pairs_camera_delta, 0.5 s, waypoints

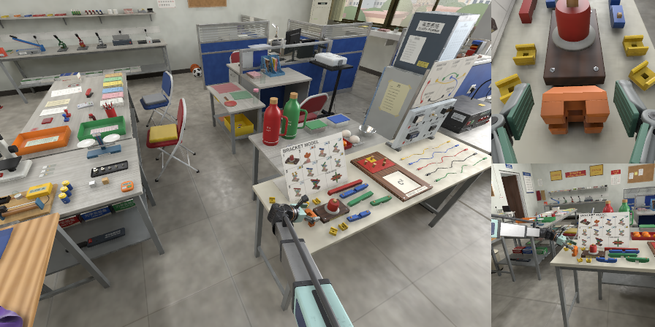R 319 237 1063, 81 9 57, 43 57 -70, 78. Base. Camera 926, 0 -78 -63

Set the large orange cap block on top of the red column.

position x=+1 y=+34 z=+26 rotation rx=+0.0 ry=-0.3 rz=+0.4 | base forward=+0 left=+0 turn_left=+0.0
